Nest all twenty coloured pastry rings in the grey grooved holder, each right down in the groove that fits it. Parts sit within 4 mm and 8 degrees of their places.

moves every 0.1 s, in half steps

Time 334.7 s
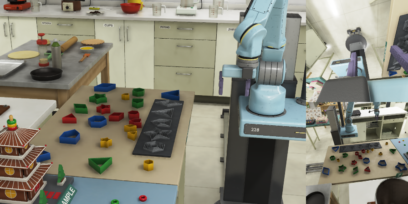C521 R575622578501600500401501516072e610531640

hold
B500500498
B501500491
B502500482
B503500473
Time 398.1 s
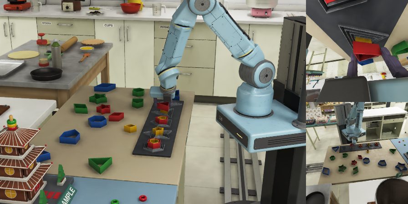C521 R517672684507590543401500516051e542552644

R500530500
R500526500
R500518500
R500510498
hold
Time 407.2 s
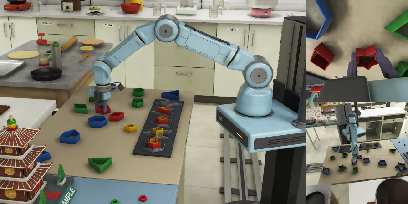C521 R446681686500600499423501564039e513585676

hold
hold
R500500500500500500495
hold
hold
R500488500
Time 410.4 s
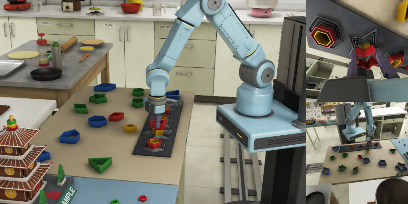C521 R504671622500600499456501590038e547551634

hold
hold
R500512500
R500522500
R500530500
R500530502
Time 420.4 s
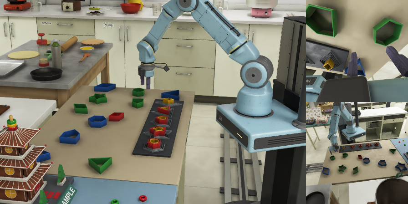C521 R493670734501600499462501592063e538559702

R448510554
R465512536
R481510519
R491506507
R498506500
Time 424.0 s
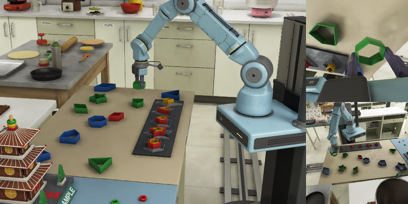C521 R486668734500600499463501593055e536561700

R514496379
R515498372
R515500372e506474420
R517500370
R517500374
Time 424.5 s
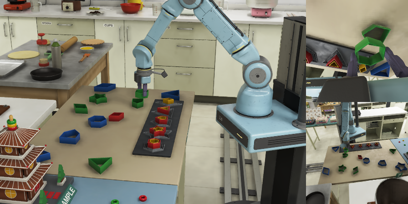C521 R490667698500600499463501593055e538552679

R515500374
R515500370
R515500372
R515500374
R515500374
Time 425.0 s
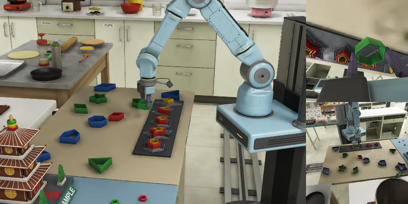C521 R495667663500600499463501593055e541549659

R515500372
R515500372
R515500370
R517500370
R515500374
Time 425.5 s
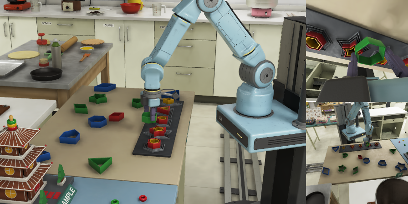C521 R500667628501600500463501593055e547550638

R516502376e523516424
R516504380
R513506397
R508510422
R505512451
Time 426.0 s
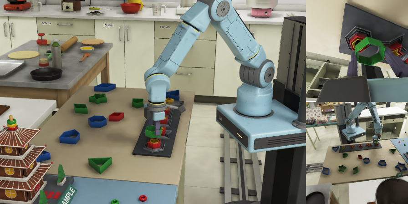C521 R503669599501600500463501593055e552555621

R504512473
R500508488
hold
R500502500
hold
hold
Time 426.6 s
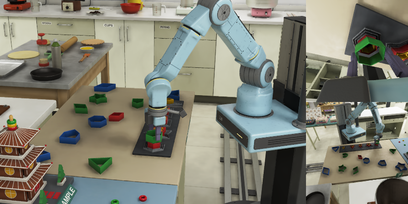C521 R504671596501600499463501593055e551557618

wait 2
R500512502
R500522502
R500530500
R500530500
R500526500
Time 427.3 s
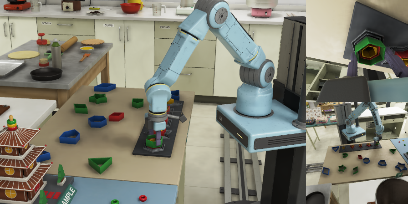C521 R504676596501600499463501593055e549560617

R500518500
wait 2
R500502500
hold
R500502500500500500510
R500502500500500500505
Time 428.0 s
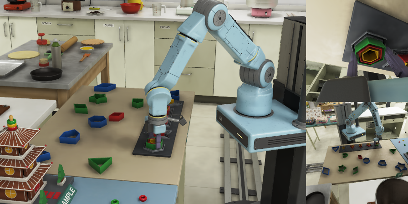C521 R504678596501600499463501593056e548561616

R500500500
R500496500
R500492500
R502478498
R500464498
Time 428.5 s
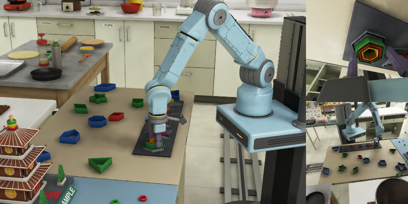C521 R504677596501600499463501593061e549560617

R491466493500498500500
R480478487500496500500
R464488473500492500500
R445492460500490500500
R429496448500488500500
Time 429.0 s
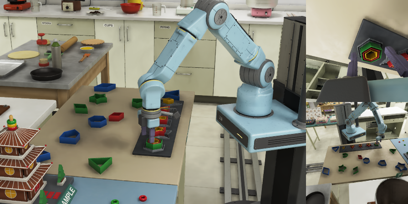C521 R497671590501600499458501591061e548562616

R420498441500486500500
R418500438500484500500
R415500436500484500500
R425502443500486500500
R432502450498488500500
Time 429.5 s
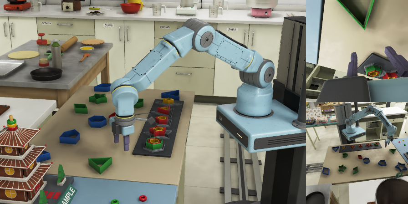C521 R475670573501600500446501584061e536580610

R441504454498490500500
R445508458500490502500
R457510468500492502500
R473510482
R487508492
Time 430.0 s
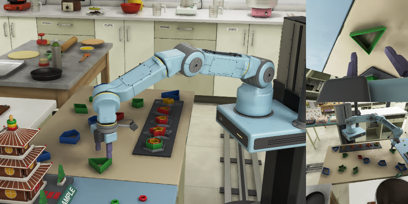C521 R463672564501600500440501580061e528600607

R495508495
hold
hold
hold
R500510500
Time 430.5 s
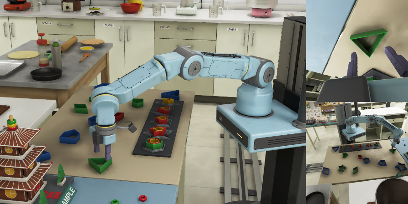C521 R462673563501600500440501580061e528602607

R498520500500502500500
R498528500
R500530500
R500526500
R496518503
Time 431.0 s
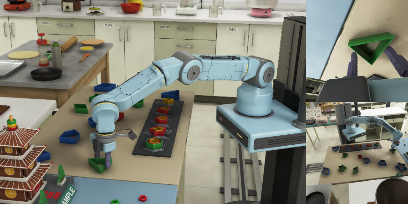C521 R462680564501600500440501580061e527606607

hold
hold
hold
R500500500500500500489
hold
hold
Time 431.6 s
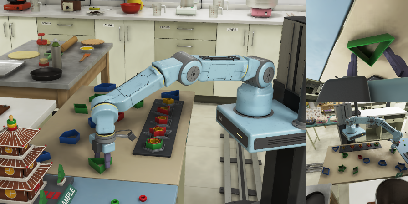C521 R461681564501600500440501580057e526607607

hold
hold
hold
R500500500500500500495
hold
hold
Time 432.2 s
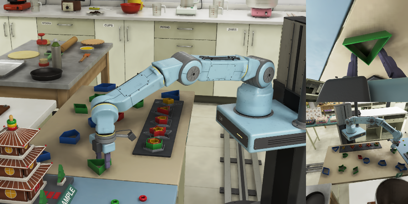C521 R461681564501600500440501580045e526607607

hold
hold
hold
R500500500500500500516
hold
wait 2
